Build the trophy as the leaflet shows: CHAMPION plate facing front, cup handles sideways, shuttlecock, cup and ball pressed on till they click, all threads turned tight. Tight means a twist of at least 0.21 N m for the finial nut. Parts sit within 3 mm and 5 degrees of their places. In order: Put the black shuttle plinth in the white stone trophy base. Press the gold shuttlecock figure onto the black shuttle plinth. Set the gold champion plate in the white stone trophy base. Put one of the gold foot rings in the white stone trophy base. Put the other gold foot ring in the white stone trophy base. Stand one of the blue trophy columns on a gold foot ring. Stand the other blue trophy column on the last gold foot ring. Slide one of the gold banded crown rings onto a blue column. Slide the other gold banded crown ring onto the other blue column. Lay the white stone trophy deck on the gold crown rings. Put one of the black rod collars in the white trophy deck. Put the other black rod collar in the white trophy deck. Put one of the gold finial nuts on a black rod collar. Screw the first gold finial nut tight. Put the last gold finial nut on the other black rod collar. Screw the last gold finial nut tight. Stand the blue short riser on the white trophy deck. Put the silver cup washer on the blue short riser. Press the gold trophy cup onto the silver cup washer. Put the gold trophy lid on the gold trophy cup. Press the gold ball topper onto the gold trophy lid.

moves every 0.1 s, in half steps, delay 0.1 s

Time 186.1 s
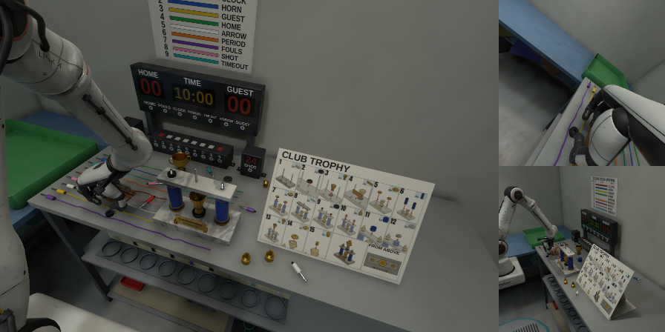C538 R399652376497600500404497527019t524538655i524595656m509561605r486557594l469555584e439508307

R501542497502500499500
R501530497
R501514497
Ri500500501
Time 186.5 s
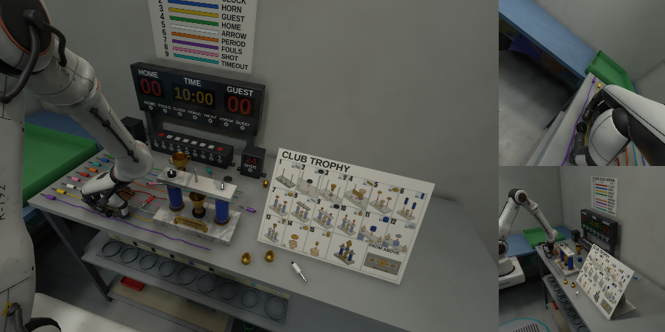C538 R399661376497600501404497527019t524538654i524595656m509561605r486557594l469555584e439513314

Rt500501500i500499500r500500499
Rt500503500i500497500m500500497r500501497l501501498
Rt500505499i501495499m500499495r500500496l501501496
Rt500505499i501495499r500500496
Rt500504499m500500495r500500496l501501496
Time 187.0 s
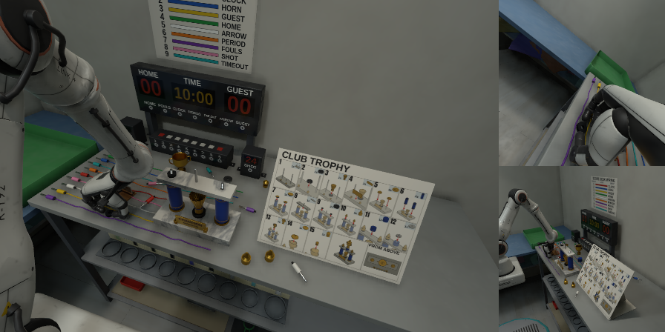C538 R399661376497600501404497527013t524542653i525591655m509561602r486557591l470556582e439513314

Rt500503500i500497500m500500495r500500496l501501496
Rt500503500r500501496
Ri500498500m500500496r500501496l500501497
Rt500503500i500497500m500500496r500501496l500501497
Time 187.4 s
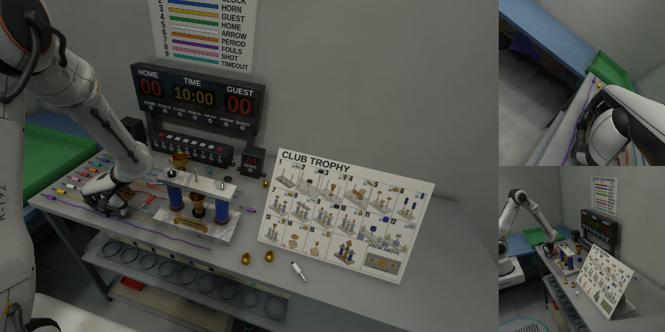C538 R399661376497600501404497527008t524545652i525588654m509561596r486558586l470557577e439513314

Rt501503500m500500496r499501496l500501497
Rm500501496r499501496l500501497
Rt501504500i501496500
Rm500502498r500502498l500501498
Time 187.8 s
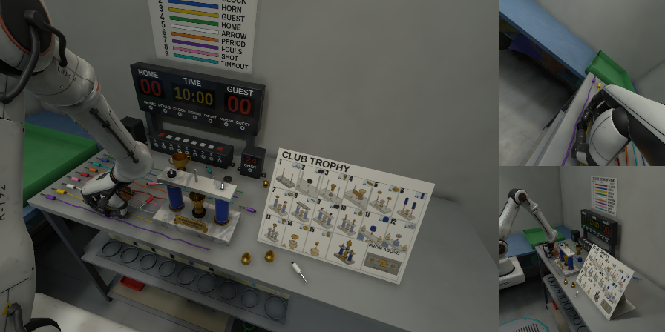C538 R399661376497600501404497527008t524546653i525587654m509561591r486559581l469559573e439513314

R503504497
Rt500505499i500496499m500502499r500502499
hold
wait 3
R501496497
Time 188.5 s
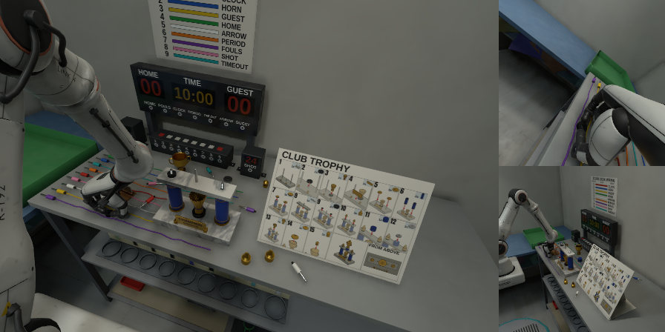C538 R399661376497600501404497527008t524546653i525587655m509564589r486561579l469559572e439513314

R501490497
R501482497
R501476497
R502466499i501495499
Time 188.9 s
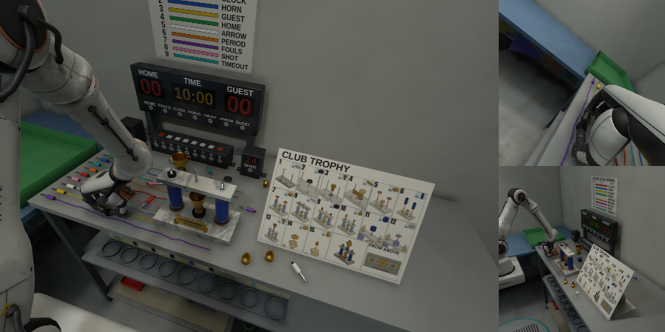C538 R399659376497600501404497527008t524546654i525587655m509564589r486561579l469559572e439512312

R501454497500502500500
R504434499500508500500
R509418496500514500500t501506498i501495498
R518404497500518500500
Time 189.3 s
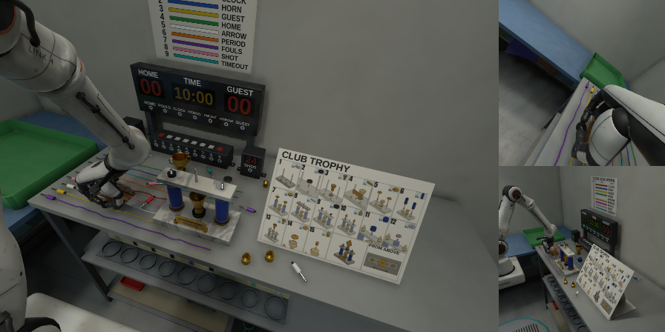C538 R400647376497600502405497531008t524546654i525587656m509564589r486561579l469559572e439507305

R529398497498522501500
R542398498497522499500
R554404496497522499500
R566416493499522498500
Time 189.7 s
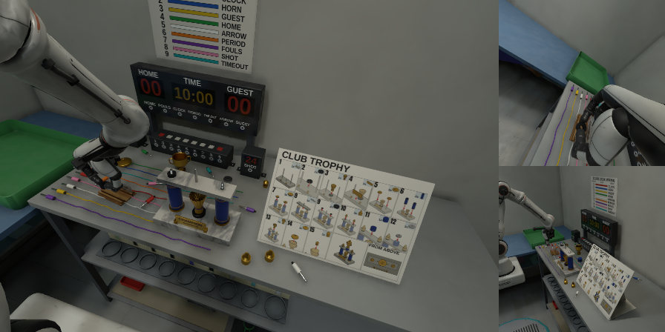C538 R407625376497600502411496546008t524546654i526587656m509564589r486561579l469559572e442498286

R578424495499522498500
R588434495497522499500
R592446493497520499500
R598454493497522499500
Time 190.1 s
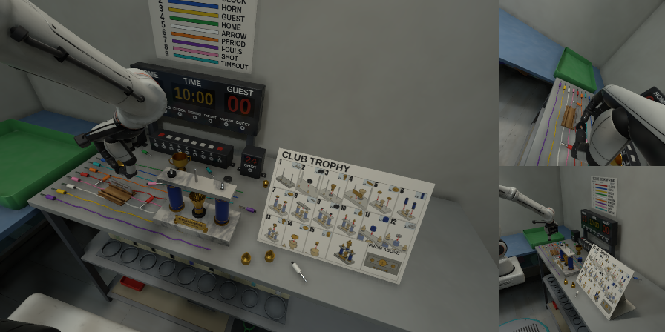C538 R424610374497600503420496560008t524546654i526587656m509564589r486561579l469559572e443495270

R605460493497522497500
R605470494497522497500
R609474493499522496500
R609480493499522496500
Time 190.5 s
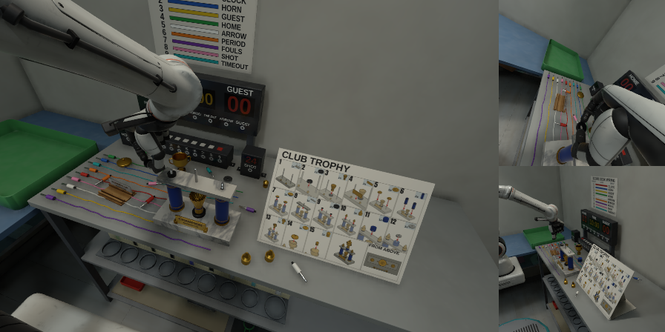C538 R446601373497600503432496573008t524546654i526587656m509564589r486561579l469559572e443494263

R609486493499522496500
R612492494497522499500
R612494494499522498500
R607498494499520496500
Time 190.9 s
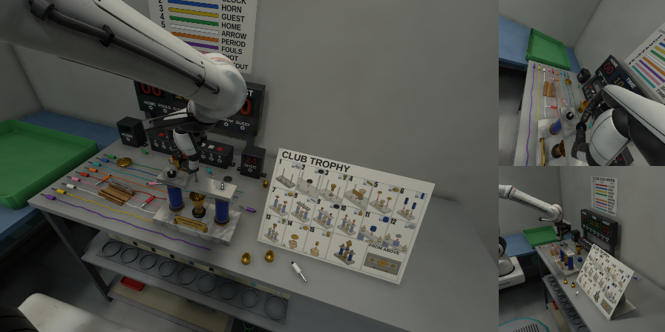C538 R470598371498600503445496583008t524546654i526587656m509564589r486561579l469559572e445494263

R602502491499520496500
R583516493499518496500
R563528496499516496500
R533538497
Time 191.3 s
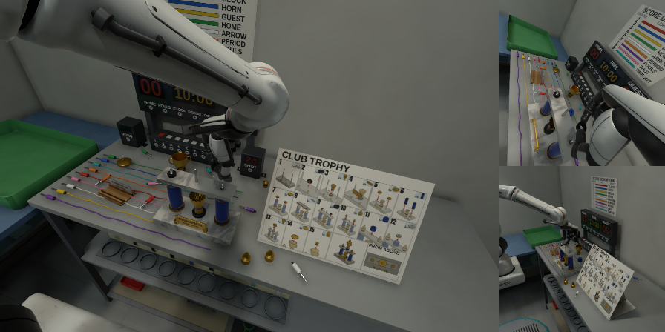C538 R490600370499600503457496590008t524546654i526587656m509564589r486561579l469559572e449495268

R512540497499504498500
R502526499
hold
hold
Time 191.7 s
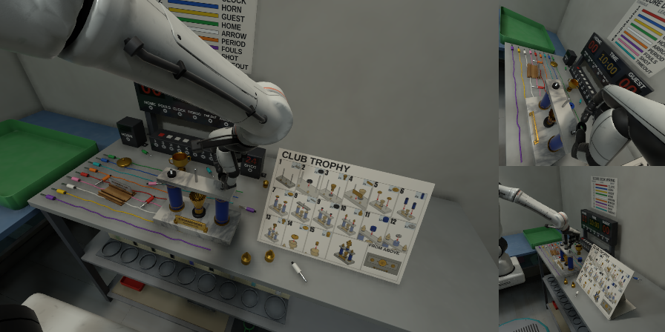C538 R493607370499600502460497592008t524546654i526587656m509564589r486561579l469559572e452496271

hold
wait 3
R498500501
hold
hold
